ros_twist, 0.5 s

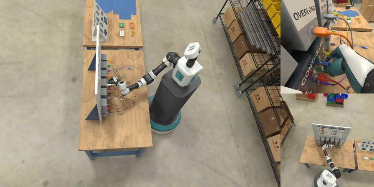R 571 -444 159, 48 -40 -78, -63 -78 1, 0, tips 12 38 123, 15 61 126, 7 45 63, -10 43 56, -22 42 51. Base. Camera 1136 430 1968, -37 -29 -88, -78 62 12

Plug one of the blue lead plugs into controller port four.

twist: {linear: {x: -0.025, y: 0.005, z: -0.002}, angular: {x: 0.00, y: 0.00, z: 0.00}}
gripper: {position: 0.000}
thumb: {thumb_x: 0.000, thumb_y: 0.000, thumb_z: 0.000}
index: {index_x: 0.000, index_y: -0.003, index_z: -0.001}
middle: {middle_x: 0.000, middle_y: 0.000, middle_z: 0.000}
ring: {ring_x: 0.000, ring_y: 0.000, ring_z: 0.000}
little: {little_x: 0.000, little_y: 0.000, little_z: 0.000}
cmd_vel: {linear: {x: 0.001, y: 0.000}, angular: {z: 0.001}}
